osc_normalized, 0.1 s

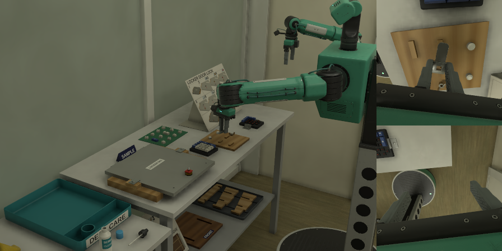R 434 -430 1187, 0 1 -100, 0 -100 -1, 110. L 589 119 933, 0 0 -100, 93 -37 0, 23. Base. Camera -286 2186 1887, 43 -82 -38, -89 -46 0

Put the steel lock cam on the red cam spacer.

[0.000, 0.000, 0.000, 0.000, 0.000, 0.000, -1.00, -0.002, 0.015, 0.047, 0.003, 0.003, 0.014, 0.76, 0.000, 0.000, 0.000]
